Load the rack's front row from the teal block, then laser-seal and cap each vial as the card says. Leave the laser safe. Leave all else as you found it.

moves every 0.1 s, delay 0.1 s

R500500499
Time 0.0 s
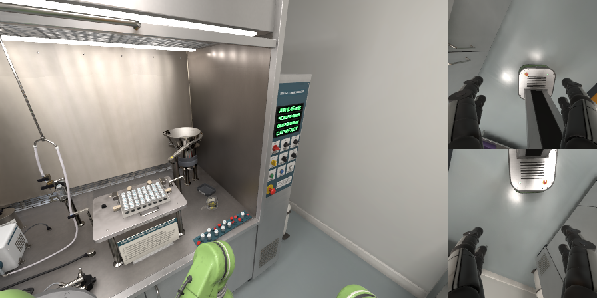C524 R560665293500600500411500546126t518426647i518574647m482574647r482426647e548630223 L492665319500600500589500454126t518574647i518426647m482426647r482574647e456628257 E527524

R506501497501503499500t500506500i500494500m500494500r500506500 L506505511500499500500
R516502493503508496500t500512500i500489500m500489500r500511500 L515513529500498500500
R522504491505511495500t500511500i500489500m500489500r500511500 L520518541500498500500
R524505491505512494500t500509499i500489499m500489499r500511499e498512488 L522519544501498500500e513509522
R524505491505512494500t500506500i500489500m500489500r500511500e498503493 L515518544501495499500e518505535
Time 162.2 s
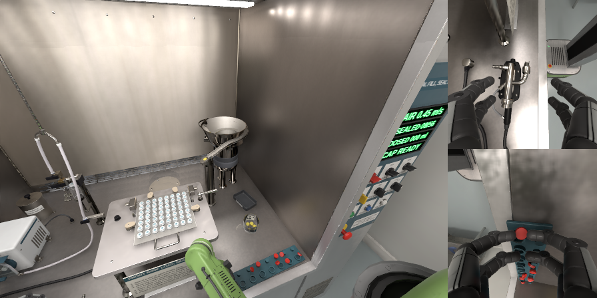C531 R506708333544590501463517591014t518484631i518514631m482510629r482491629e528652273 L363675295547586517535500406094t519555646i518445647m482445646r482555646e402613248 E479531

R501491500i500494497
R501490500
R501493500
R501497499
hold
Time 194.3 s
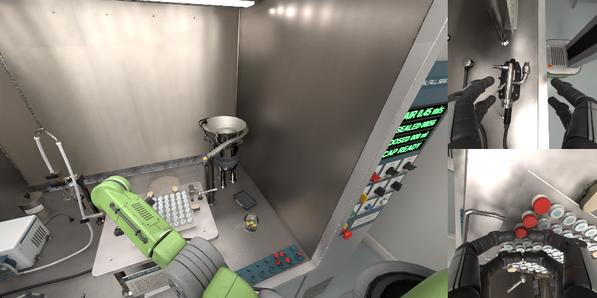C531 R437651360525593528424500566014t518484631i518514630m482508628r482492628e484603298 L364674295547586517535500406094t519555646i518445647m482445646r482555646e402612248 E479531

Ri500495498
hold
R502498499
hold
Rt500505497
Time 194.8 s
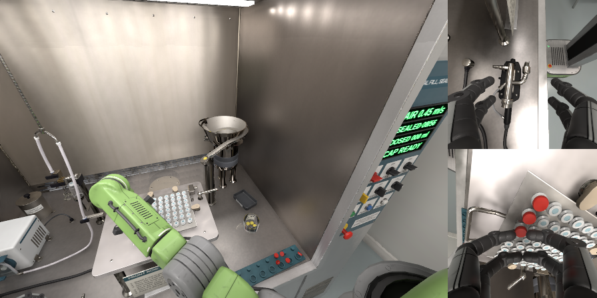C531 R437649360525593528424500565014t518484631i518513630m482508628r482492628e484602298 L364674295547586517535500406094t519555646i518445647m482445646r482555646e402612247 E479531

hold
hold
hold
hold
hold
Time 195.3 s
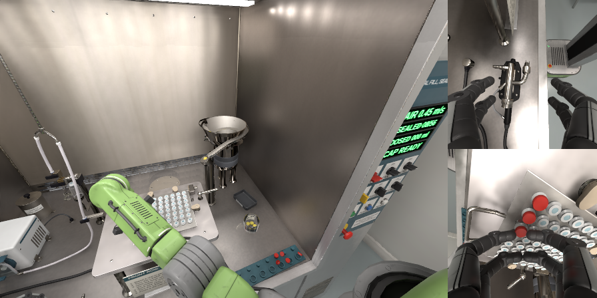C531 R437649360525593528424500566014t518484631i518514630m482508628r482492628e484602298 L364674295547586517535500406094t519555646i518445647m482445646r482555646e402612247 E479531

R503499499
hold
hold
hold
R502503499
R502506499
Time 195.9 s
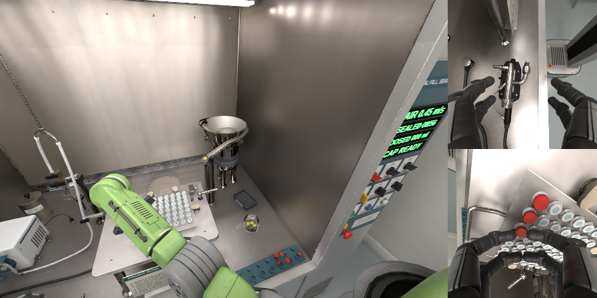C531 R437649360525593528424500566014t518484631i518514631m482508628r482492628e484603297 L364674295547586517535500406094t519555646i518445647m482445646r482555646e402612247 E479531

hold
R501501499
hold
hold
hold
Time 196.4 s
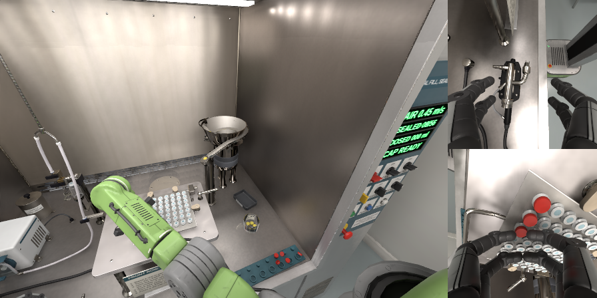C531 R437651360525593528424500566014t518484631i518514631m482508628r482492628e484603298 L364674295547586517535500406094t519555646i518445647m482445646r482555646e402612247 E479531

hold
Rt500502499i500497499
R502501499t500500501i500499500
R502500499t500499500i500501500m500501500r500499500
R502499499t500498500i500502500m500502500r500498500
R502497500t500497500i500503500m500503500r500497500
R504493500t500496500i500504500m500506501r500494501
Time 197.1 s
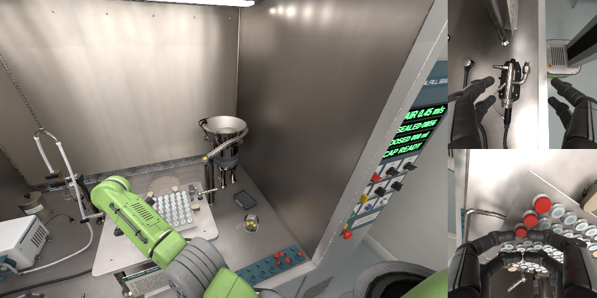C531 R437651360525593528424500565016t518483631i518515631m482509628r482491628e484603298 L364674295547586517535500406094t519555646i518445647m482445646r482555646e402612247 E479531

R517483499i500505500m500509502r500491502
R532477498500500501500m500508502r500491502e521504496
R546483497499500501500m500506501e530511494
R555494498498500501500e535513492
R558499498t500501500
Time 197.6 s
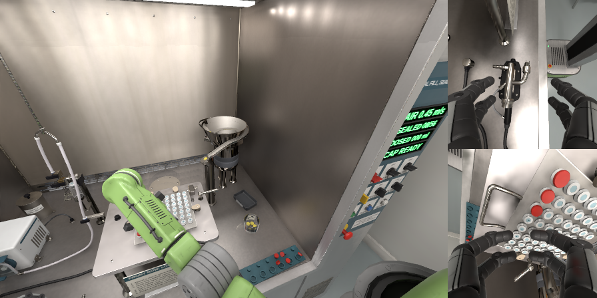C531 R449644359523593528424499565025t518479631i518520631m482518630r482482630e494606295 L364674295548586517535500406094t519555646i518445647m482445646r482555646e403612247 E479531

R558500498498501500500
R557501498498501500500
R557501498498501500500
R557504498498501500500
R557507498498500501500
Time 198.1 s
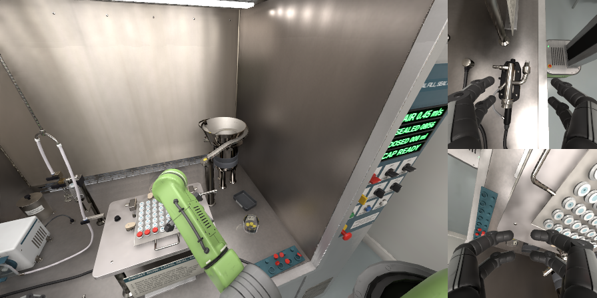C531 R482646358521594525424499565024t518480631i518520631m482519630r482481630e517616286 L363676295547586517535500406094t519555646i518445647m482445646r482555646e402613248 E479531

R556511499498500501500
R556515499498500500500e524519489 Le500499501
R554520499498501500500
R552524499498501500500e511510494 Le500504501
R550526499498500500500
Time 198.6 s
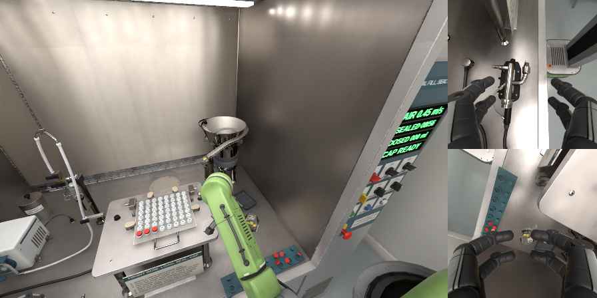C531 R511653357519596522424500566024t518480631i518520631m482519630r482481630e531624279 L363674295547586517535500406094t519555646i518445647m482445646r482555646e401612248 E479531

R548530499499500501500m500501501
R546532499499500501500
R544534499499500501500
R543536499499500501500
R542536500499500501500
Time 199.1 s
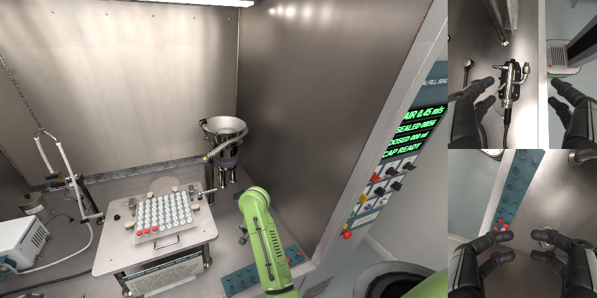C531 R536670357516597519424500565024t518480631i518520631m482520631r482481630e538634272 L363674295547586517535500406094t519555646i518445647m482445646r482555646e401612248 E479531

R542536500499500501500
R541536500499500501500
R539537502499500500500
R533537507499500500500
R518534515
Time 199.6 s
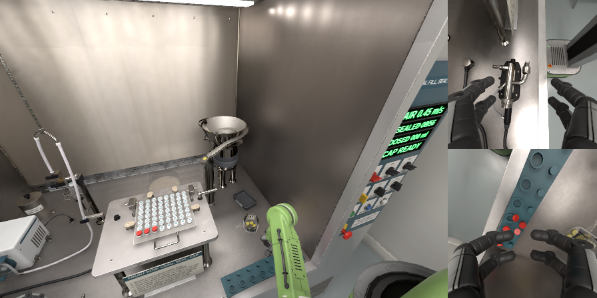C531 R558690358514598516424500565024t518480631i518520631m482520631r482481630e541641273 L363674295547586517535500406094t519555646i518445647m482445646r482555646e401612248 E479531

R504529520
R499518514
R499506505
R499500500
hold
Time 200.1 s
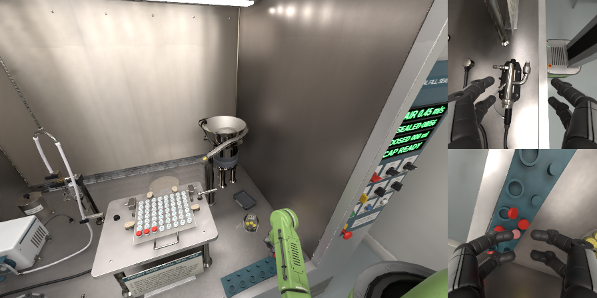C531 R560701364514598515424501565024t518480631i518520631m482520631r482481630e542642277 L363674295547586517535500406094t519555646i518445647m482445646r482555646e401612247 E479531

hold
hold
hold
hold
hold
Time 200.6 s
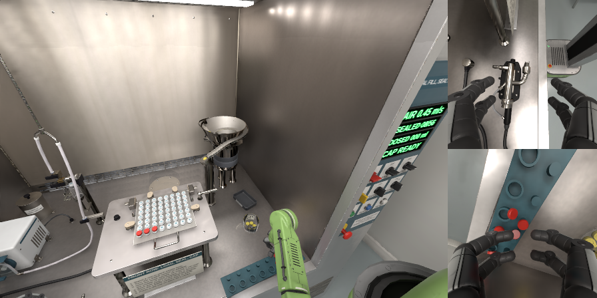C531 R560701364514598516424500565024t518480631i518520631m482520631r482481630e542642277 L363674295547586517535500406094t519555646i518445647m482445646r482555646e401612248 E479531

R500500500
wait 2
R500500499
hold
R500501499
R500507499500501501500
R500514499
